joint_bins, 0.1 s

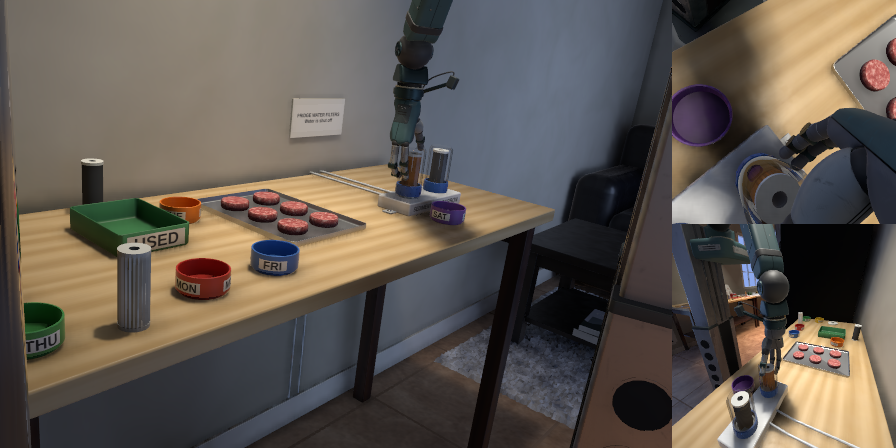R joints 48 85 65 30 -132, 412 -437 116, -6 -60 -80, 7 80 -60, 79, tips 15 1 124, 22 95 125, 4 94 125. Torso joints 965. Camera -28 836 361, 41 -86 -30, -88 -46 11

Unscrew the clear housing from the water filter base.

128 132 119 134 169 233 128 128 128 128 127 128 128 128 128 128
